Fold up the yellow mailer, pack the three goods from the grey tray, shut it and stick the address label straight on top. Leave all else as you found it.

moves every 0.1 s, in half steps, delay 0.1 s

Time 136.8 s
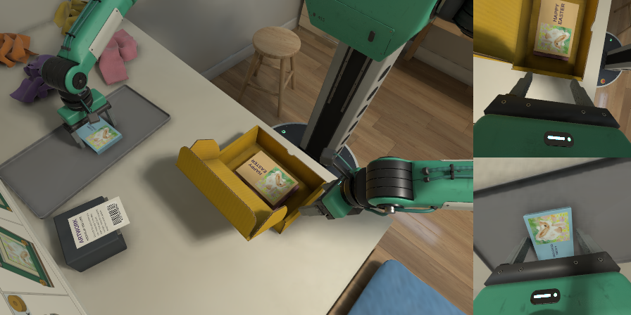C556 R402673381500600501436501423097e443589460 L550655324470591530572501569080e648564292

R501514502
R502508503
hold
hold
R502508503500500500460
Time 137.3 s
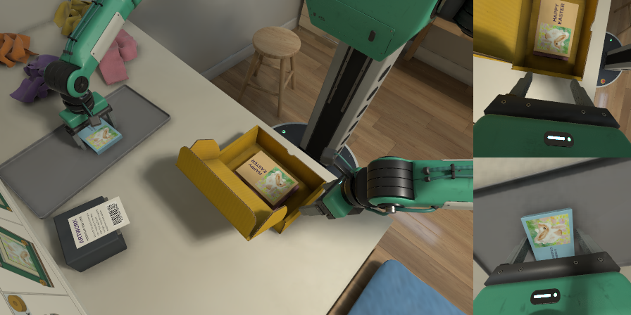C556 R402675381500600500436500423097e444590459 L550655324470591530572501569080e648564292

R502508503500500500460
R502508503500500500460
R501508504500500500490
R501508504499500498490
R501508504499500498490
hold
R502502503
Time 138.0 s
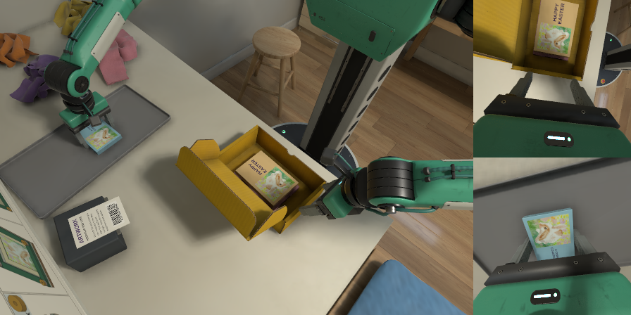C556 R402675381499600500436500423082e444590459 L550655324470591530572501569080e648564292

R502494503
R502480503e497486500
R501466504
R501470502
hold
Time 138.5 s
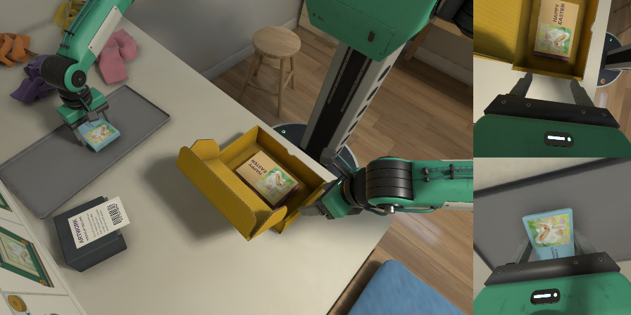C556 R402670381500600500436500423082e443587461 L550655324470591530572501569080e648564292

hold
hold
R515450504
R536406506501502502500
R572416513501504502500e488454542
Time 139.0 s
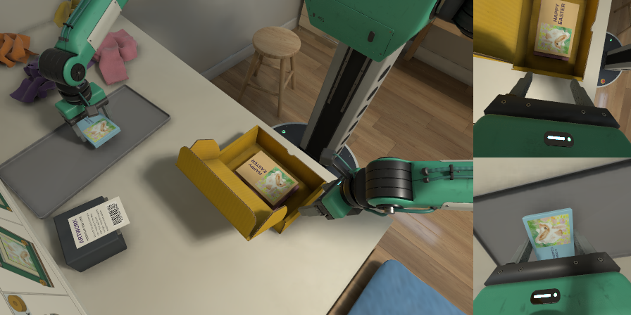C556 R404663381500600500436500423082e442585463 L549655324470591530572501569080e648564292

R606458516502504499500
R620480518500504497500
R623488518500504497500
R625488517500504497500e499494523
R625488517502504499500e499490508
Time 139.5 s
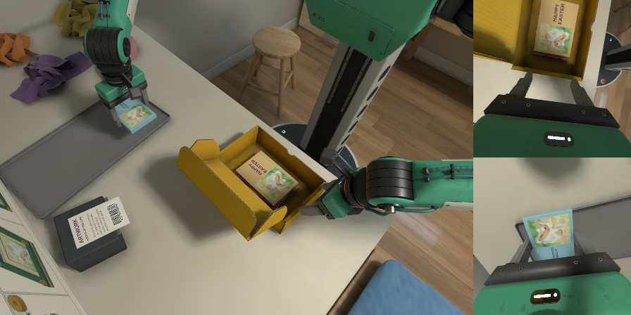C556 R434654385499600500433500426082e440578475 L550655324470591530572501569080e648564292

R628488518502506499500
R625490517
R623490518499504498500
R624490520499506498500
R624488516e503504463
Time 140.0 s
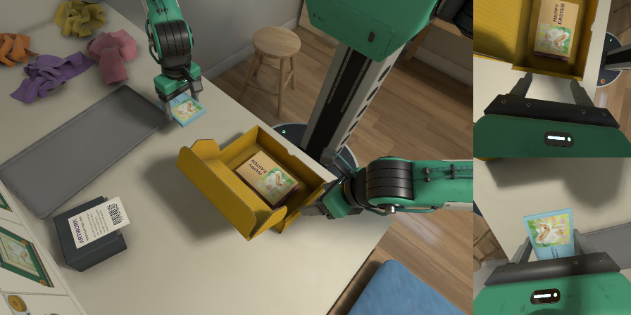C556 R471651389499600500429499430082e440578475 L550655324470591530572501569080e648564292

R623490508502504499500e503502449
R616492484502504499500e510506420
R608494456
R592496425
R575500408
